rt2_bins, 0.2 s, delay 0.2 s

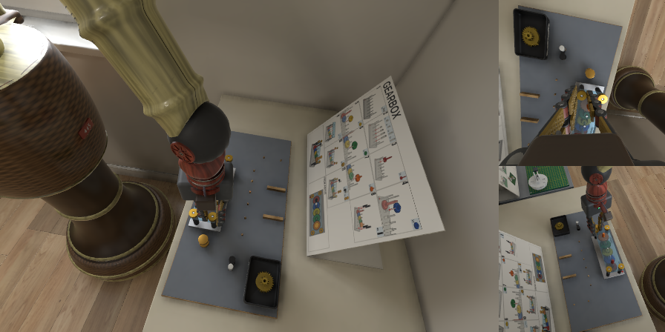R 590 -208 96, -1 1 -100, -99 -13 1, 20. Base. Camera 661 -419 606, 0 57 -82, 99 8 6

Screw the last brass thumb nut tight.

0 128 128 128 128 128 37 228 128 128 128
